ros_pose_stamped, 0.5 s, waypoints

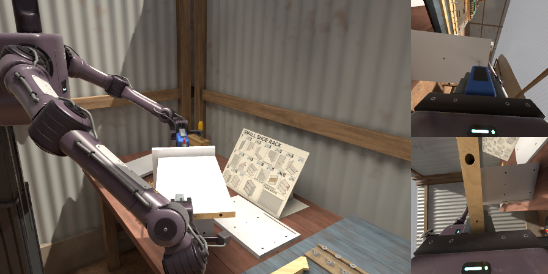R 450 -444 317, 12 99 2, 0 2 -100, 16. L 536 -10 323, -8 -100 -1, 2 -1 100, 42. Base. Camera 346 -1115 711, 23 92 -31, 97 -24 1
right_pose: {position: {x: 0.4497, y: -0.4440, z: 0.3172}, orientation: {x: -0.700, y: 0.042, z: -0.044, w: 0.711}}
right_gripper: {position: 0.0159}
left_pose: {position: {x: 0.5359, y: -0.0103, z: 0.3232}, orientation: {x: 0.709, y: -0.022, z: -0.035, w: 0.704}}
left_gripper: {position: 0.0418}
base: {forward: 0.0000, left: 0.0000, turn_left: 0.000}

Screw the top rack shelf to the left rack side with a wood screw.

right_pose: {position: {x: 0.4525, y: -0.4300, z: 0.3168}, orientation: {x: -0.706, y: 0.024, z: -0.035, w: 0.707}}
right_gripper: {position: 0.0000}
left_pose: {position: {x: 0.5298, y: -0.0280, z: 0.3252}, orientation: {x: 0.707, y: -0.034, z: -0.034, w: 0.705}}
left_gripper: {position: 0.0318}
